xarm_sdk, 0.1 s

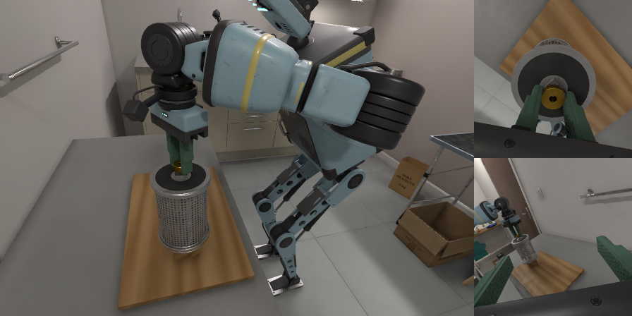R 372 -272 422, 65 76 -7, 75 -65 -9, 110. L 541 350 269, -1 0 -100, 48 -88 0, 28. Base. Camera 570 761 533, -28 -81 -52, -95 29 7
right.set_servo_cartesian([372.2, -271.8, 422.3, -127.6, -83.3, -3.0])
right.set_gripper_position(850)
left.set_servo_cartesian([540.9, 350.3, 268.6, -179.8, 0.2, 28.4])
left.set_gripper_position(215)
base.move(0.0, 0.0, 0.0)

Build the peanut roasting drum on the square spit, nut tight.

right.set_servo_cartesian([372.3, -271.8, 422.5, -127.7, -83.4, -2.9])
left.set_servo_cartesian([541.1, 350.0, 268.6, -179.8, 0.2, -1.6])
left.set_gripper_position(119)
base.move(0.1, -0.1, 0.0)
